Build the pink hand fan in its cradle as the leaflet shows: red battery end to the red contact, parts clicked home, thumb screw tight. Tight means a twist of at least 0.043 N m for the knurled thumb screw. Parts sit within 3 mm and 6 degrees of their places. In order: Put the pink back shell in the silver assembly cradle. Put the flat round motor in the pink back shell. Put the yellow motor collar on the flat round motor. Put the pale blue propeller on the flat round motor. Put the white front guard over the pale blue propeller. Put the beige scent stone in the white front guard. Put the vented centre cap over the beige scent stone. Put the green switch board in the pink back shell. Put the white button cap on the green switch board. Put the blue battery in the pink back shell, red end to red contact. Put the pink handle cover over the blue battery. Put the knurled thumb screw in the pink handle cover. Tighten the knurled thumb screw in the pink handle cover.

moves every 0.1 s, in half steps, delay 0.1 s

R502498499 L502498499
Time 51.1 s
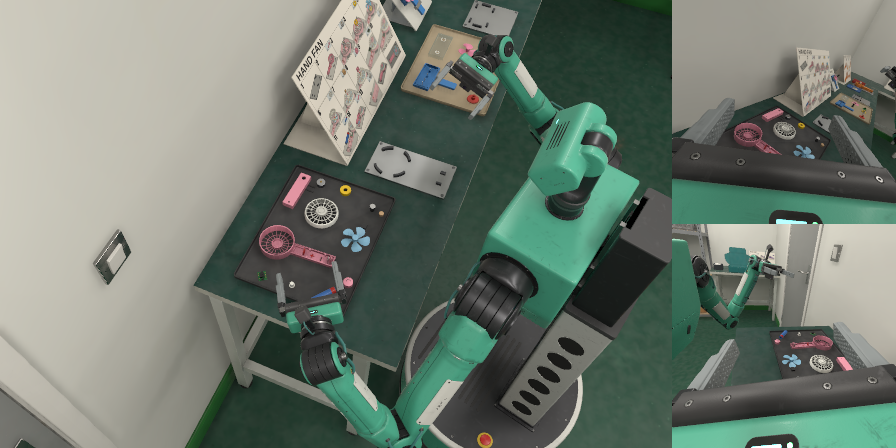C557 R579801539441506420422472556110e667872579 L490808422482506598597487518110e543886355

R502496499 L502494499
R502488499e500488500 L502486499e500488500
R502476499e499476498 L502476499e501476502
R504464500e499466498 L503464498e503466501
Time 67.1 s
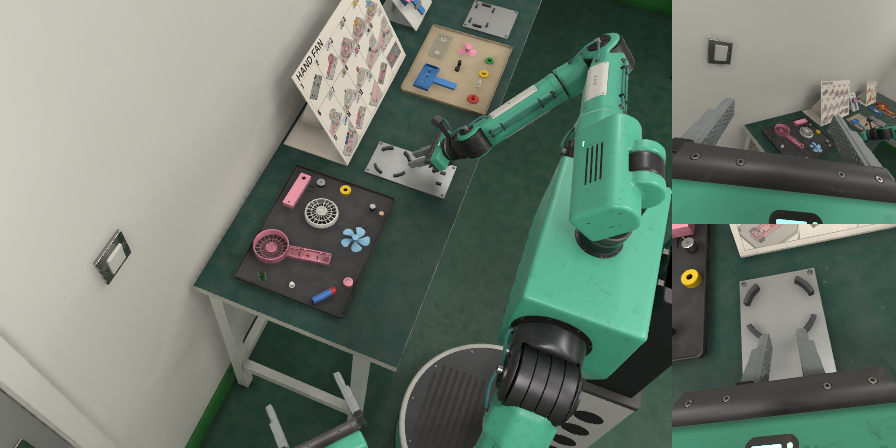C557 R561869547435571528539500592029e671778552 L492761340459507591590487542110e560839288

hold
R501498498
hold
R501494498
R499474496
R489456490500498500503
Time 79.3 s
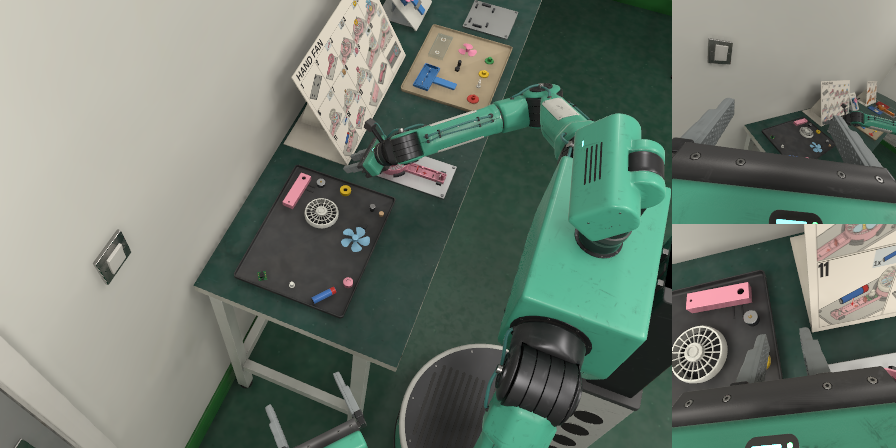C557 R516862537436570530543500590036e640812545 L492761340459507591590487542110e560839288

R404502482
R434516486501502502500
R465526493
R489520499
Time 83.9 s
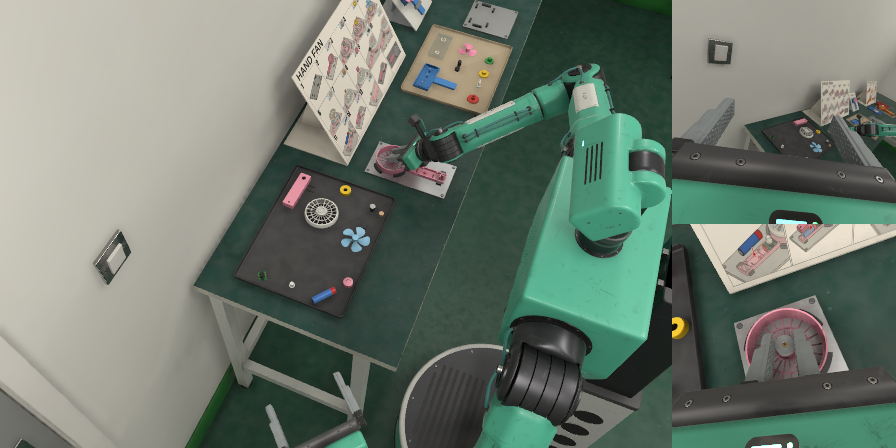C557 R546872552440569540555500583023e663799548 L492761340459507591590487542110e560839288

R502510499
hold
hold
hold
R502506499
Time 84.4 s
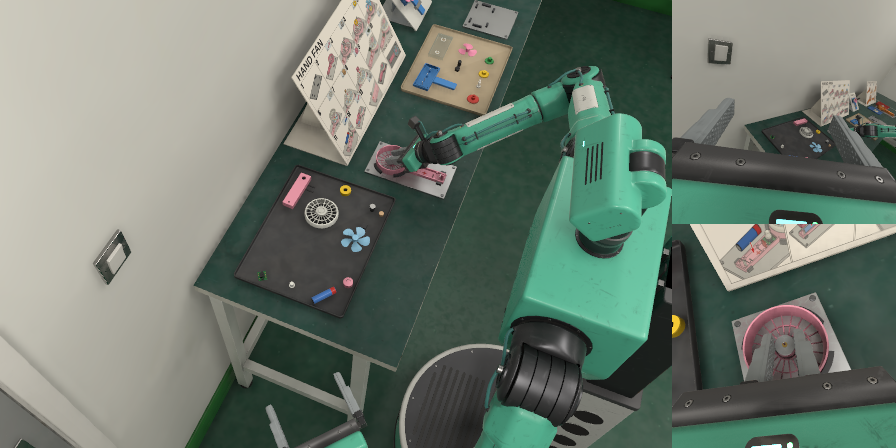C557 R546873552440569540555500583023e663800548 L492761340459506591590487542110e560839288

R500510500
R500514500
R500518500498500499500
hold
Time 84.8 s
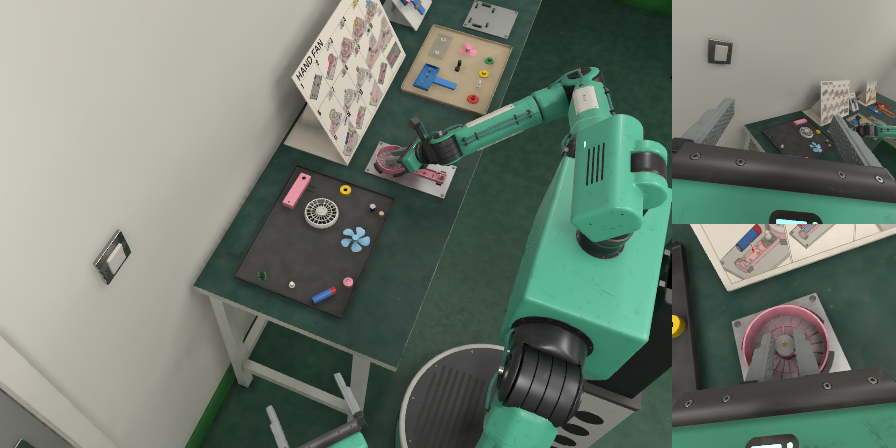C557 R546873552439568541555500583023e663800548 L492761340459506591590487542110e560839288

hold
R502506499
R502498499
R502494499
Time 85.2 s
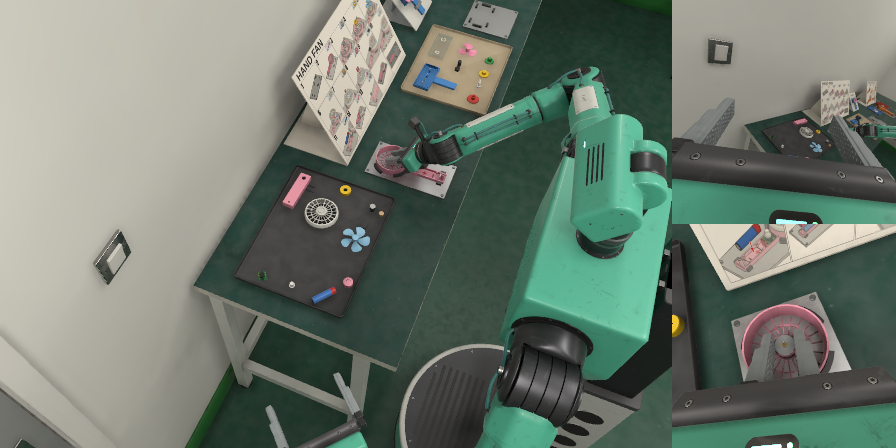C557 R546874552440569540555500583023e663800548 L492761340459506591590487542110e560839288

R502492499
hold
hold
hold
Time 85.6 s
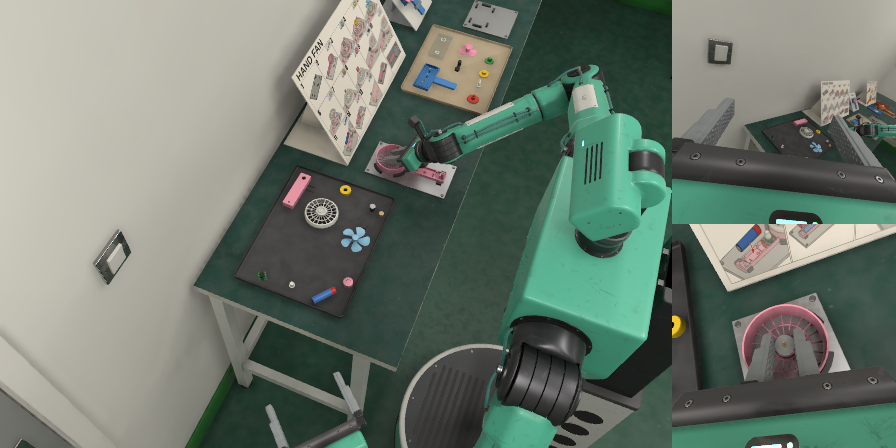C557 R546873552440569539555501583023e663799548 L492761340459507591590487542110e560839288

R502498499
hold
R501500498
R501504498500500500512
R502504499
hold
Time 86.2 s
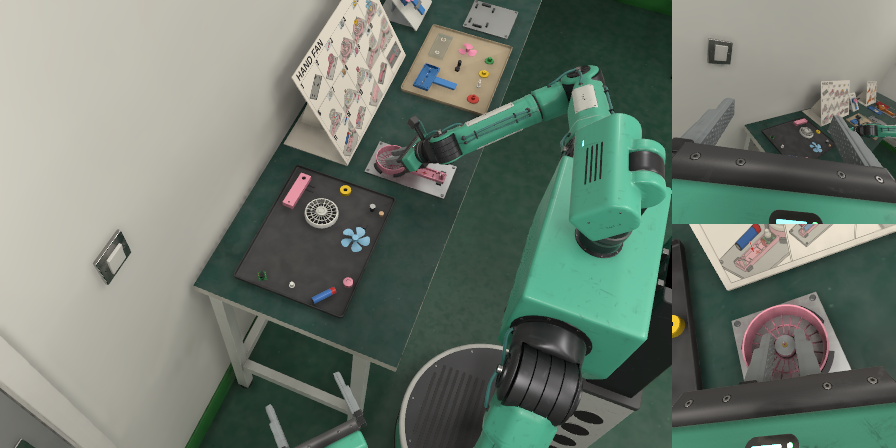C557 R546874552440570539555501583034e663800548 L492761340459507591590487542110e560839288

hold
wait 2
R501474498
R499450496500502500500
R487440489500512500500
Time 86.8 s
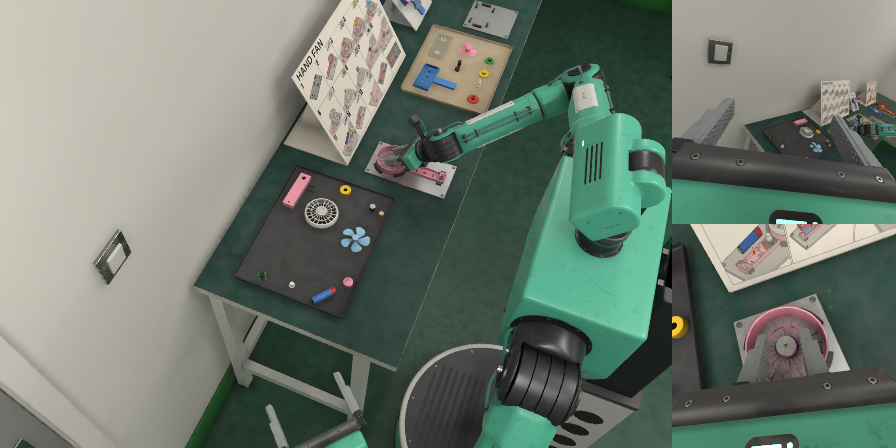C557 R546870552440570540556500583035e663799548 L492761340459507591590487542110e560839288

R472444480500524500500
R460464473500532500500
R457486470500536500503
R458498468498536499500
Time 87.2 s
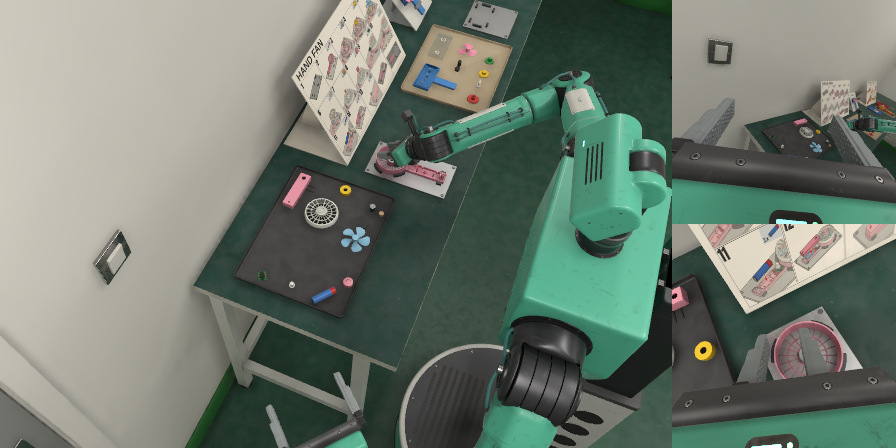C557 R539861548448570549570501572035e657804548 L492761340459507591590487542110e560839288

R458498468498536499500
R458498468500536500500
R458498466500538500500
R460498467500538500500
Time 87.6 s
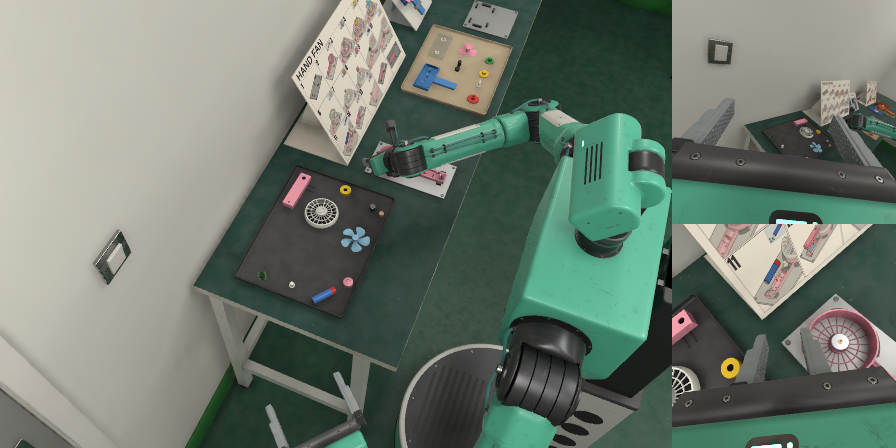C557 R531862541464571560586501551038e641821540 L492761340459507591590487542110e560839288

R460498467500536500503
R460498465499536498500
R460496465499536498500
R460498467500536500500
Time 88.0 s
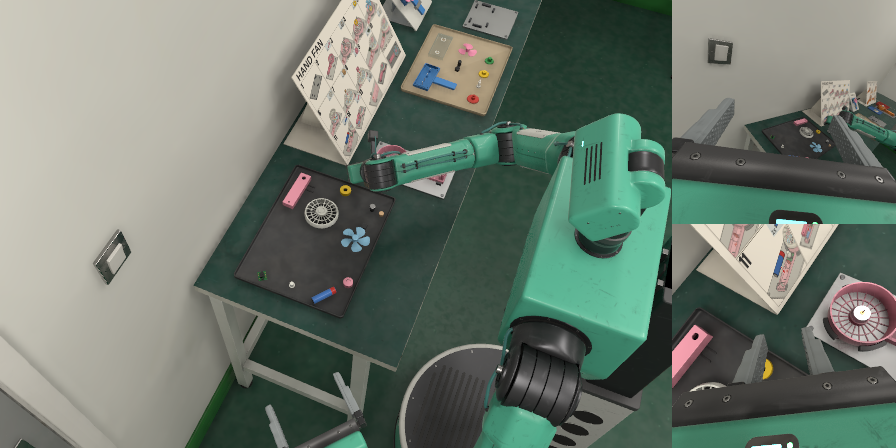C557 R521861534482572567597500526041e621831529 L492761340459507591590487542110e560839288

R465502468498534501500
R475518476498524501500
R488530487500514500500
R497524497
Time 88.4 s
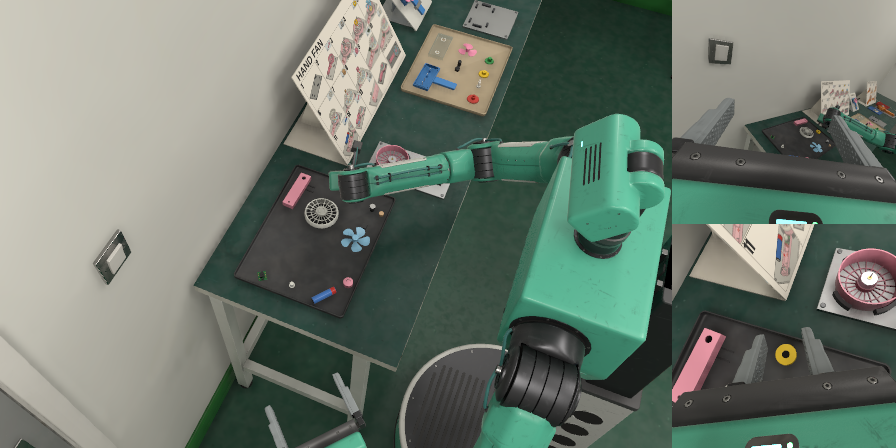C557 R515864528497573569600500505041e606835518 L492762340459506591590487542110e560839288

hold
hold
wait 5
R504500501
hold
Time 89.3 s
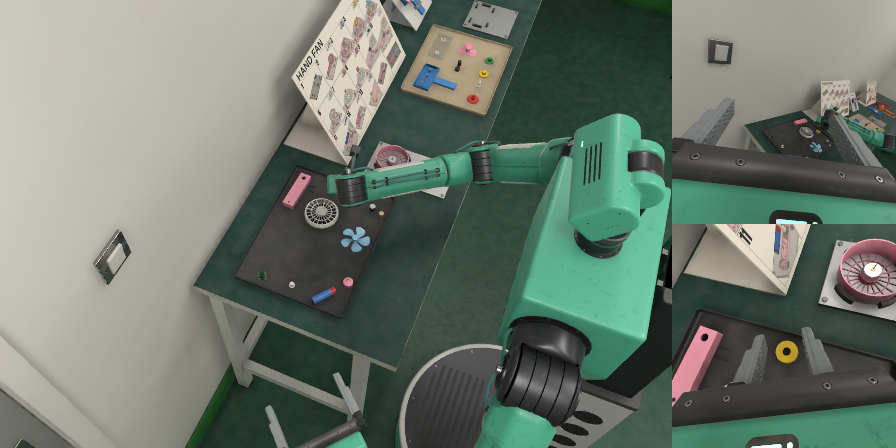C557 R514866528497573569600500504041e604836517 L492761340459506591590487542110e560839288

R502498501
hold
R501506502
R498520501
R498532499
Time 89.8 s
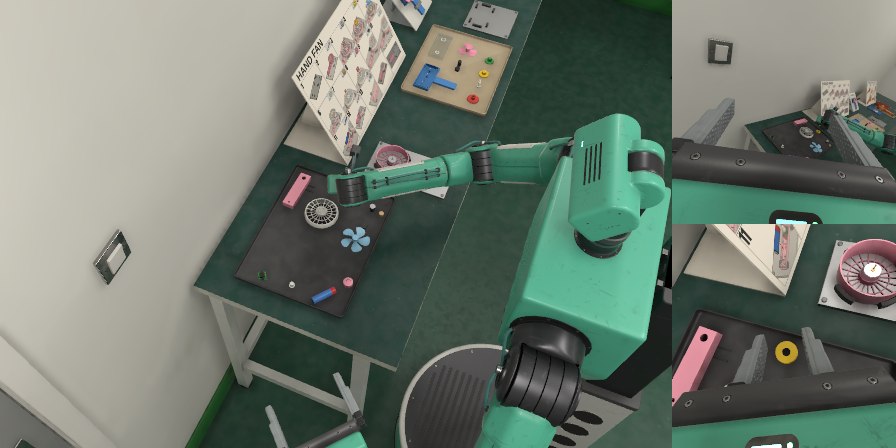C557 R514867528497573569600500504041e605836517 L492761340459506591590487542110e560839288

R499536498
R499532498
R502526499
R502518499
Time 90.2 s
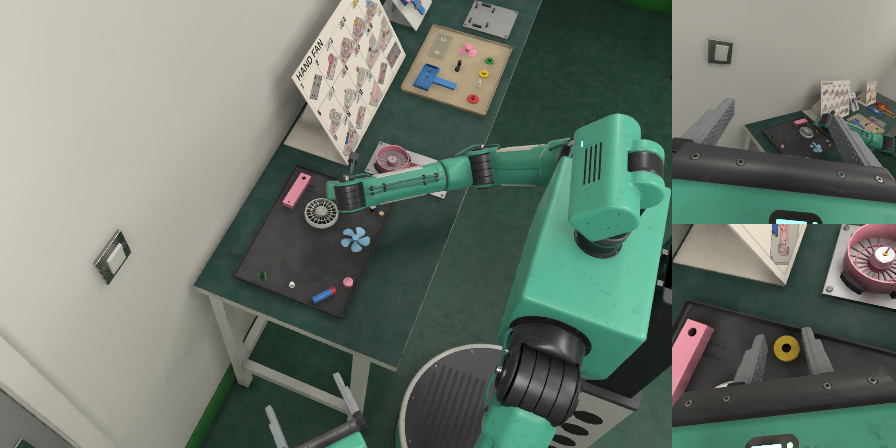C557 R514874528498573569600500503041e605838515 L492761340459506591590487542110e560839288

R502512499
R502506499
hold
R502498501
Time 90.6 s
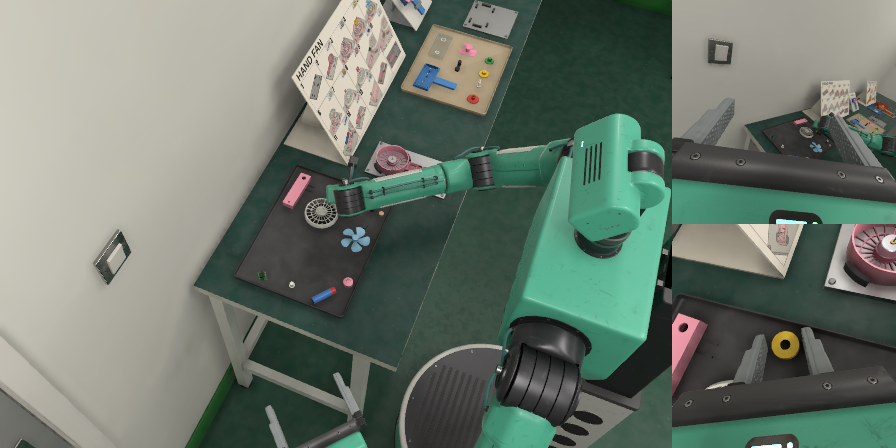C557 R514877527498573569600500503041e605839514 L492761340459506591590487542110e560839288

R502498501500500500460
hold
hold
hold
